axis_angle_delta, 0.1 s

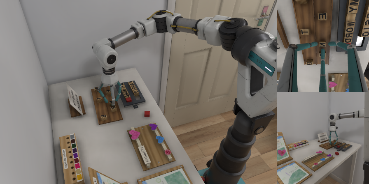R 519 -403 37, 0 0 -100, -86 51 0, 33, tips 0 -29 200, 25 15 199, -9 6 200. Base. Camera 655 490 892, -23 -72 -66, -95 30 0

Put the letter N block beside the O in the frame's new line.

position: 0.1 0.0 -0.6; rotation: -0.15 -0.97 0.21 0.1; thumb: 0.0 0.0 0.0; index: 0.0 0.0 0.0; middle: 0.0 -0.1 0.0
base: 0.0 0.0 0.0
